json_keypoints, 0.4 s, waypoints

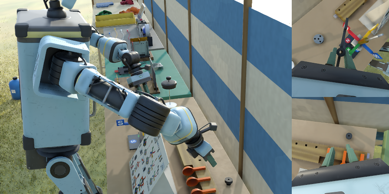R 478 -309 823, 49 9 -87, 20 -98 1, 36. L 383 208 896, 17 -47 -86, -93 -37 1, 24. Base. Camera -43 -1413 1644, 23 88 -41, 96 -28 -7
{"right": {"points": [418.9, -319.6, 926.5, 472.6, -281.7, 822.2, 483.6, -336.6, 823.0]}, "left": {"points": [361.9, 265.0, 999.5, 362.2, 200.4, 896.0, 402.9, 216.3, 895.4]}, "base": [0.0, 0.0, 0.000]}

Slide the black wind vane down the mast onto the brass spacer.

{"right": {"points": [418.9, -319.6, 926.4, 472.6, -281.6, 822.1, 483.6, -336.6, 822.9]}, "left": {"points": [357.8, 199.1, 1059.2, 332.2, 140.6, 956.1, 366.8, 136.7, 955.6]}}
